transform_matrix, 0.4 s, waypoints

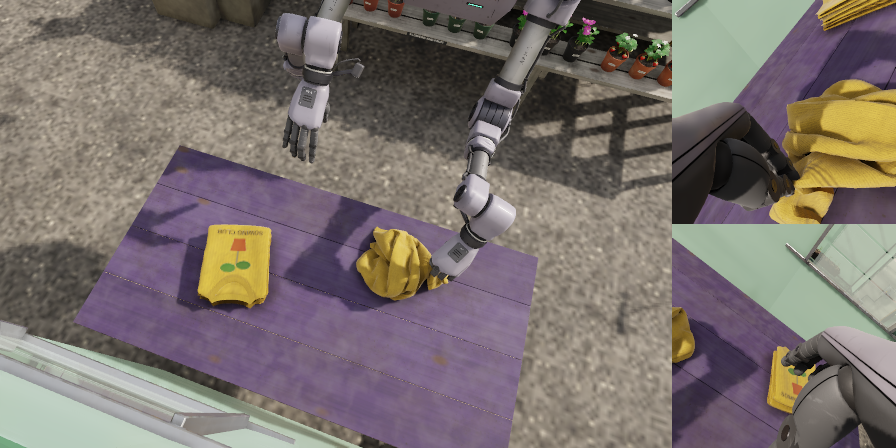R 478 -202 310, 0 0 -100, 100 0 0, 96, tips 15 -12 123, 26 105 124, 5 106 125, -16 106 122, -40 102 103. L 604 175 89, 0 -1 -100, -87 50 0, 0, tips 12 -45 124, 21 -51 126, 5 -50 127, -11 -47 122, -28 -49 110. Base. Camera 1029 30 1138, -39 -13 -91, -33 94 1
right matrix: -0.001 1.000 0.001 0.478 1.000 0.001 0.001 -0.202 0.001 0.001 -1.000 0.310; gripper: 0.096; thumb: 0.015 -0.012 0.123; index: 0.026 0.105 0.124; middle: 0.005 0.106 0.125; ring: -0.016 0.106 0.122; little: -0.040 0.102 0.103
left matrix: -0.501 -0.865 0.002 0.604 -0.865 0.501 -0.006 0.175 0.004 -0.005 -1.000 0.089; gripper: 0.000; thumb: 0.012 -0.045 0.124; index: 0.021 -0.051 0.126; middle: 0.005 -0.050 0.127; ring: -0.011 -0.047 0.122; little: -0.028 -0.049 0.110
base: 0.000 0.000 0.000

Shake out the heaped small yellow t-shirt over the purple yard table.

right matrix: -0.001 1.000 0.002 0.478 1.000 0.001 0.001 -0.202 0.001 0.002 -1.000 0.311
left matrix: -0.502 -0.863 0.054 0.604 -0.865 0.501 -0.034 0.172 0.002 -0.064 -0.998 0.138; gripper: 0.001; thumb: 0.021 -0.082 0.102; index: 0.019 -0.026 0.113; middle: 0.005 -0.035 0.118; ring: -0.011 -0.048 0.122; little: -0.029 -0.050 0.110
